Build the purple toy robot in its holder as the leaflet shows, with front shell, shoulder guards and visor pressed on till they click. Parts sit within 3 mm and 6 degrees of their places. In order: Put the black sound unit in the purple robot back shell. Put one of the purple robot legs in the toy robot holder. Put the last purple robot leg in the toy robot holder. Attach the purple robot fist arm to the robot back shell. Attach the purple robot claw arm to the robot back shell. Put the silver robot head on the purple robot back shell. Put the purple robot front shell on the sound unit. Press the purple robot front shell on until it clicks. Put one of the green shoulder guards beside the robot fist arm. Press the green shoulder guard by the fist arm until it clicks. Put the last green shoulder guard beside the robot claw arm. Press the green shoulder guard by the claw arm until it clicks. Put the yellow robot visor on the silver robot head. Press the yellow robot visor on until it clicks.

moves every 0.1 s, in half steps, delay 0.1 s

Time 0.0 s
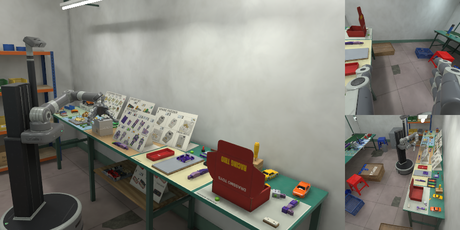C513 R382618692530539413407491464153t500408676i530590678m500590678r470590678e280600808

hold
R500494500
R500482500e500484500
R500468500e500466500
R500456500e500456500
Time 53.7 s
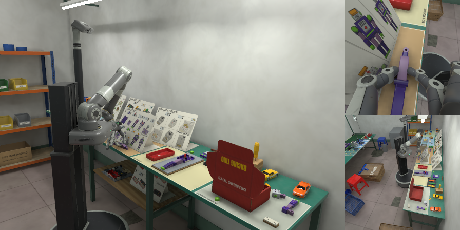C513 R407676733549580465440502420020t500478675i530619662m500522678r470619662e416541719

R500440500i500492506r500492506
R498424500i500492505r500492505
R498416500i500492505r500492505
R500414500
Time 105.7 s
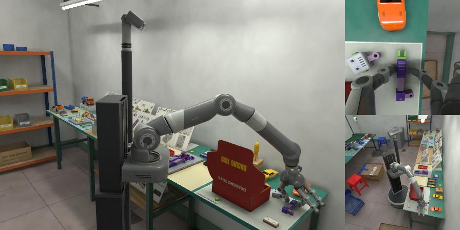C513 R661677546520598503564489424041t500467676i530625657m500531678r470625656e564557551

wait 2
Rt500504500m500495500
hold
Rt500504500
Rt500504500m500495500
Rt500504500m500495500
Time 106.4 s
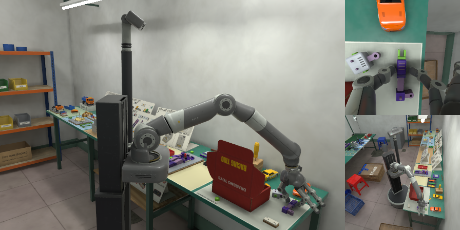C513 R661677546520598503564489424034t500470675i530625657m500527678r470625656e564557551

Rt500504500
Rt500504500m500495500
Rt500504500m500495500
Rt500504500m500495500
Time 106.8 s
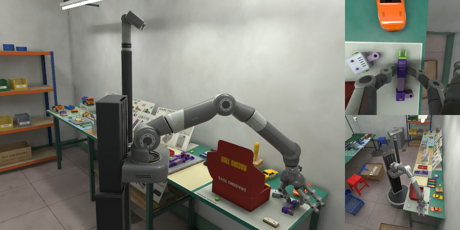C513 R661677546520598503564489424024t500475675i530625657m500522678r470625656e564557551

Rt500503499i500499501m500494498r500499501
Rt500512496i500494505m500481492r500495504
Rt500520491i500493506m500469484r500493506
R500498500t500522490i500492506m500467483r500493506
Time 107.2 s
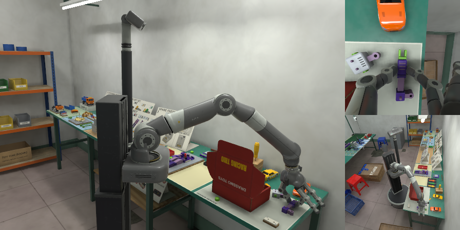C513 R661677546520598503564489424021t500476676i530623658m500520678r470624658e564557551

R500492500t500523490i500492506m500466483r500492506
R500480500i500492506r500492506
R500468500t500522491i500492505r500492506
R498466500i500492505r500492505
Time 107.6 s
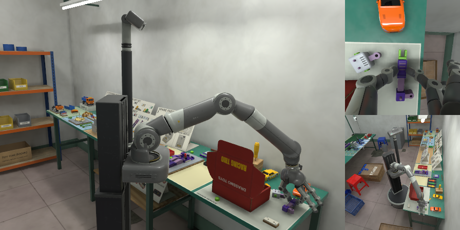C513 R661674546520598503564489424019t500477675i530612667m500519677r470613666e563555551

R498470500i500492505r500492505
R500480500i500492505r500493504
R500490500i500492505r500492504
Ri500492504
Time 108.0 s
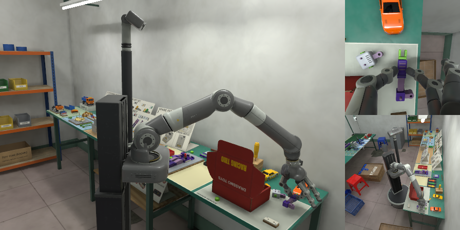C513 R661668546520598503564489424019t500477675i530603673m500519677r470604672e562552551

Rr500494503
Rr500494503
Ri500497501
hold
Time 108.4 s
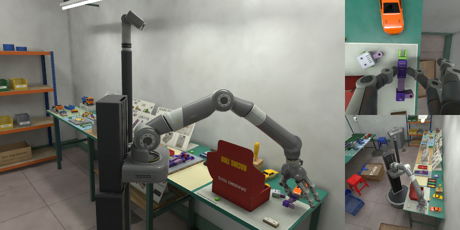C513 R661668546520598503564489424019t500477675i530596676m500519677r470597676e562552551

R500494500500496500500
R500482502500492500500
R497472508500486500500
R493468518500476500500
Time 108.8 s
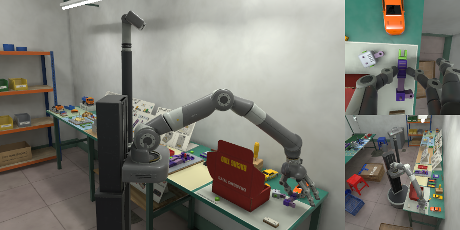C513 R661666546520598504568489427019t500477675i530594676m500519677r470595676e561551551

R490472525500468500500
R487478535500464500500
R483484541500462500500
R481486547500464500500
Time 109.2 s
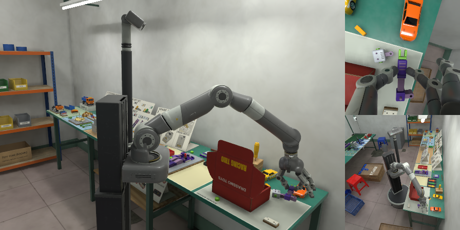C513 R659660553519598509584489446019t500477675i530594676m500519677r470595677e559546549

R480486549500464500500
R476488550500464502500
R474490552500464502500
R472490556500464500500
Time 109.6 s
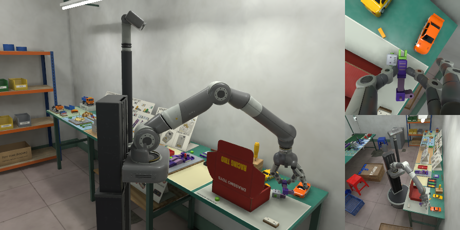C513 R654657564516598513595489472019t500477675i530594676m500519677r470595677e557542549

R468492558500464500500
R466492558500464502500
R464492560502464502500
R462494559502464500500
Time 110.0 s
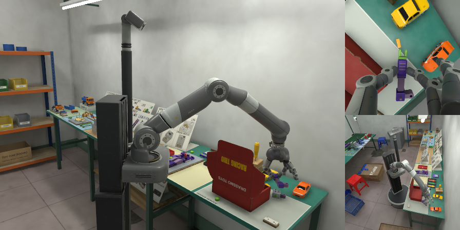C513 R646656577511598517599489499019t500477675i530594676m500519677r470595677e554539551

R458494559500464500500
R456494561500462502500
R454496561500462502500
R450496557500464500500
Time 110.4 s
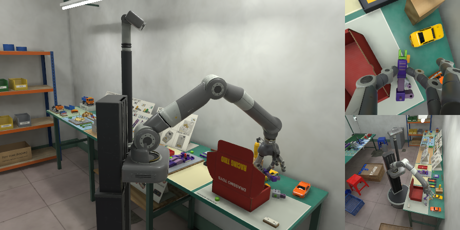C513 R637654590506598520595489528019t500477675i530594676m500519677r470595677e552536553

R446494558500464500500
R444496560500464502500
R444498558500464502500
R442496558500464500500
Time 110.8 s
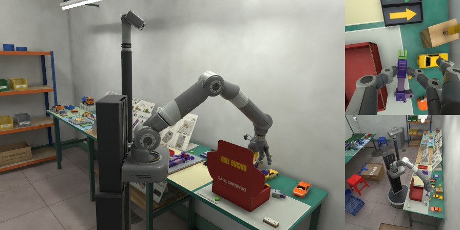C513 R625654604500598520584489553019t500477675i530594676m500519677r470595677e549533556

R436496558500464500500
R434498555500464502500
R434500553500464502500
R430500553500464500500
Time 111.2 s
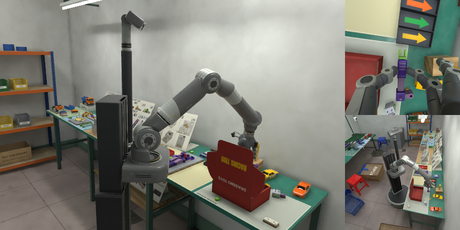C513 R610653616494598519566489575019t500477675i530594676m500519677r470595677e545530559

R428498551500464500500
R426498551500464502500
R426500549500464502500
R424502549500464500500
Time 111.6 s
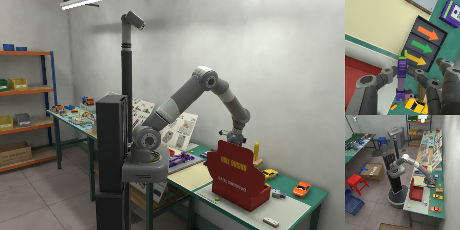C513 R594653627489598517542489590019t500477675i530594676m500519677r470595677e542528562

R422502547500464500500
R423502545500464502500
R423502545502462502500
R423502541500462500500
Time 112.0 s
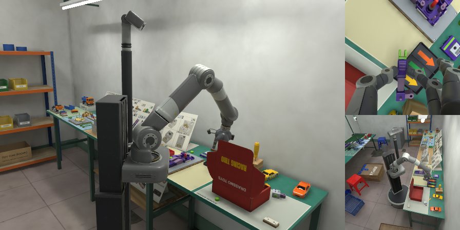C513 R577654638485598513515489598019t500477675i530594676m500519677r470595677e539526567

R421502538500464500500
R421504539500464500500
R423506535500464502500
R425508533500464502500m500467484
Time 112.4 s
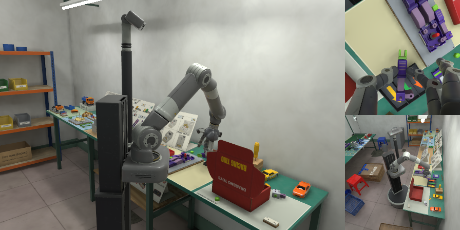C513 R559655646482598509487489598019t500477675i530594676m500519677r470595677e535525572

R428508531500464500500
R430508529500464500500
R436512526500464500500
R442516524502464500500
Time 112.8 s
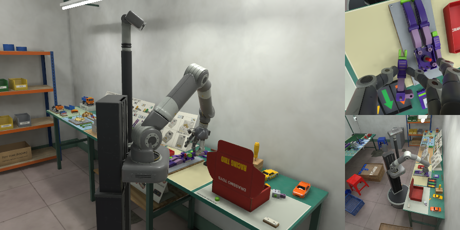C513 R543657653480598503460489591019t500477675i530594676m500519677r470595677e533526577

R448518520500466500500
R459522515500468500500
R473526512500474500500
R488526505500484500500
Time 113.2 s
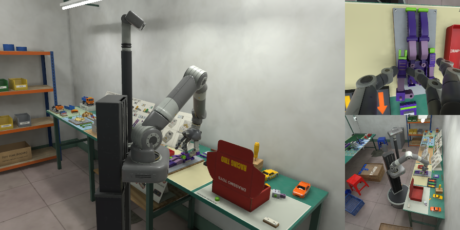C513 R533661657480598498438489577019t500477675i530594676m500519677r470595677e533529583

R496518502502492500500
hold
R500502498
hold
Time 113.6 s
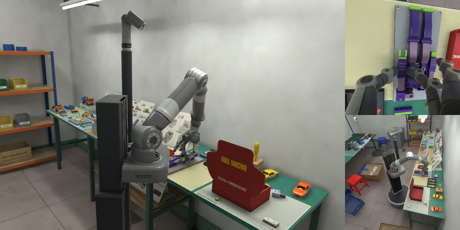C513 R532665657480598497433488574019t500477675i530594676m500519677r470595677e534532586

hold
hold
R500498500
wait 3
R498502500494498504500
R494506502491496507500
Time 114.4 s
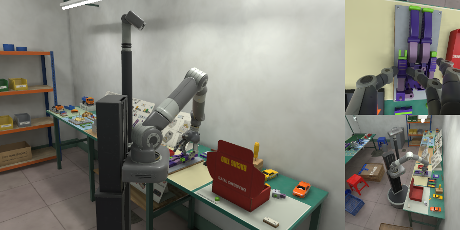C513 R532665657480598497433488574019t500477675i530594676m500519677r470595677e534532586

R496514502494498506500
R498516500
R500516500
R500518500
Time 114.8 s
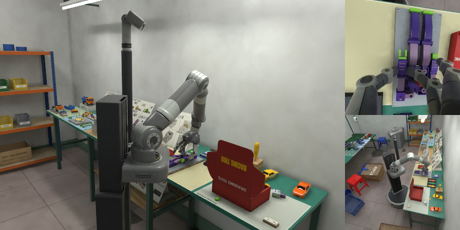C513 R531667657476597492433490573019t500477675i530594676m500519677r470595677e535536589

R500514500
R500508500
R500504500
hold
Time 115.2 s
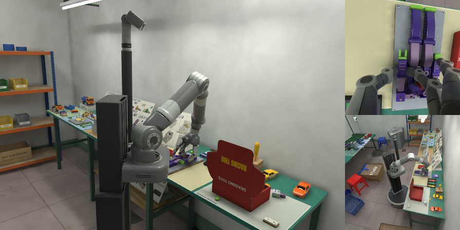C513 R531670657476597492433489573019t500477675i530594676m500519677r470595677e536538590

hold
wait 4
Rt500512496m500483494
Rt500499500m500499500
Rt500498500m500501500
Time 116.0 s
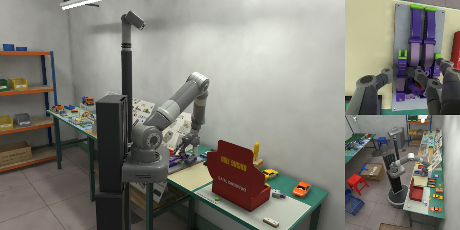C513 R531671657477597492433489573019t500477675i530594676m500519677r470595677e536538590

Rt500497500m500502500
Rm500502500
hold
Ri500504498m500503500r500504498
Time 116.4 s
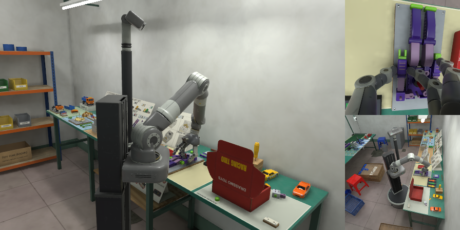C513 R531671657477597492433489573025t500474675i530594676m500522678r470595677e536538590

R500500498i500516492m500503500r500516491
R500498498t500499500i500520489r500519489
R500492500i500519488m500502500r500519488
R500484500i500515489r500515489
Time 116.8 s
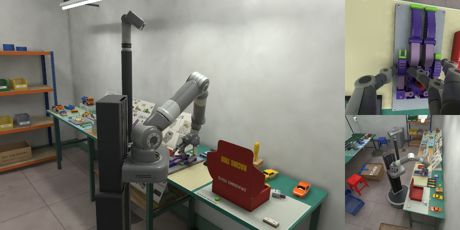C513 R531670657477597492433489573028t500474675i530607670m500524678r470607670e536538590

R500474500i500511491r500511491
R500470500i500507494r500507494
R500474500t500499500i500504497
R498482500r500502498
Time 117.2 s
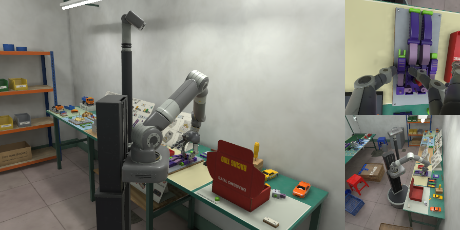C513 R531666657477597493433489573030t500473675i530622659m500526678r470622659e535535588

Ri500501499
R500498500
hold
hold
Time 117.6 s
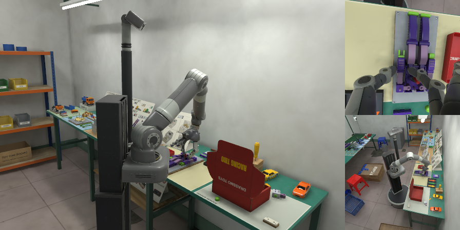C513 R531663657477597492433489573030t500472675i530624657m500526678r470624657e534534587

hold
R506486494500504498500t500491500m500509500
R515472487500510498500t500485500m500515500
R538464469502518498500
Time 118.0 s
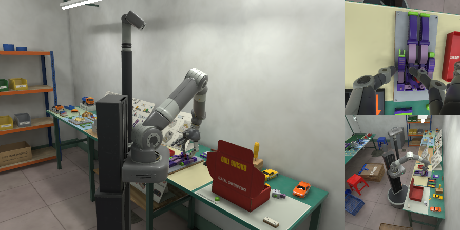C513 R532661657477597493434490575038t500469676i530625657m500530678r470624657e534533586

R562464452502524496500t500491500
R576468441502526496500
R579474437502524496500
R578478439502522496500
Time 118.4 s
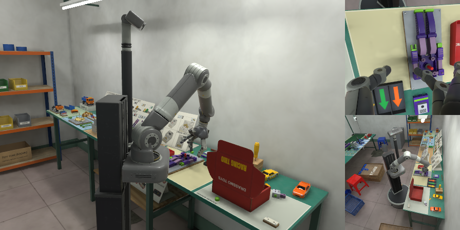C513 R546654646479598499448490585060t500458676i530625657m500540678r470624657e533526576

R578482439500520496500
R580484440500520496500
R583486438500520496500
R583486436500520496500
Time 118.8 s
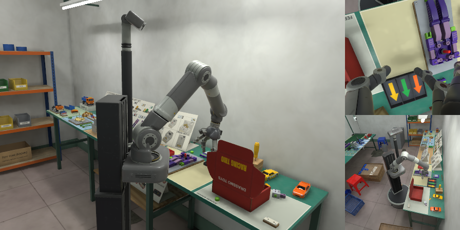C513 R564650633482598503462490592060t500457676i530625657m500540678r470624657e534522565

R583488438500520496500
R583490438500518496500
R581492438500518496500
R581494438500518496500
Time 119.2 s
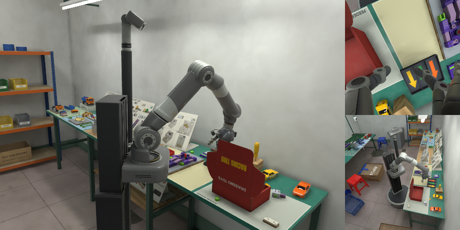C513 R583647619486599506476490597060t500457676i530625657m500540678r470624657e536521557

R583494438500518496500
R583494438500520496500
R581496438500520496500
R581496438498518496500
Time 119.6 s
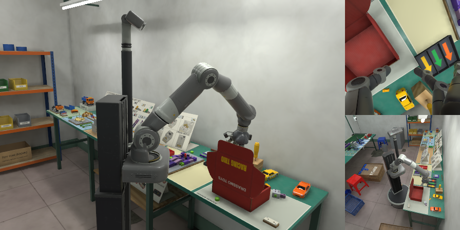C513 R601646605489599509491490599060t500457676i530625657m500540678r470624657e540523551

R583498438498518496500
R580502440500520496500
R581504438500520494500
R581504438498520494500
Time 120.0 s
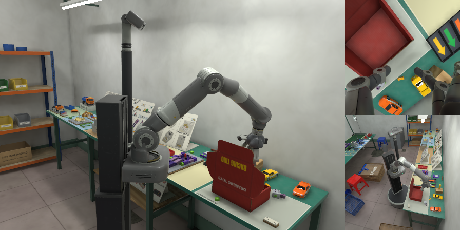C513 R619646591493599510505491599060t500457676i530625657m500540678r470624657e546528547

R582508440498522496500
R582514440498522494500
R578522439498522494500
R572534445498524494500
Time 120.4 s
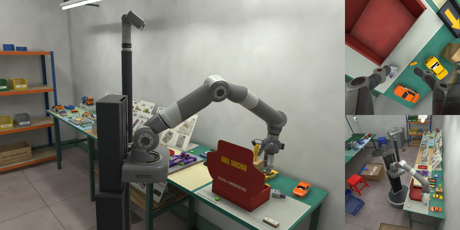C513 R638648578498600509521491597060t500457676i530625657m500540678r470624657e553536543

R564550452498524494500
R544566469498518494500
R523574482498514496500
R508558495
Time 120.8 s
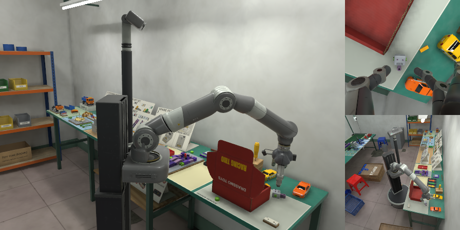C513 R650661569502600508536492593060t500457676i530625657m500540678r470624657e561548542

R502536500
R498516502
R496506502500500498500
hold
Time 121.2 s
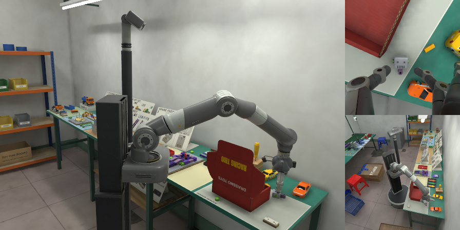C513 R650668568503600508538492592060t500457676i530625657m500540678r470624657e563553542

hold
R498508500
R498516500498500500500
R498522500
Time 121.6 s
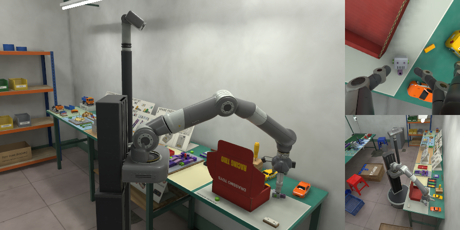C513 R650668568503600508538491592060t500457676i530625657m500540678r470624657e563553542

R500524500
R500524500
R500522500
R498518500
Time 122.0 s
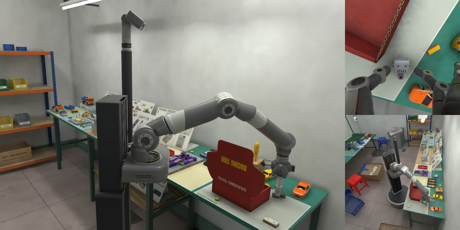C513 R650674568503600507538492592060t500457676i530625657m500540678r470624657e564556543

R500514500
hold
hold
hold
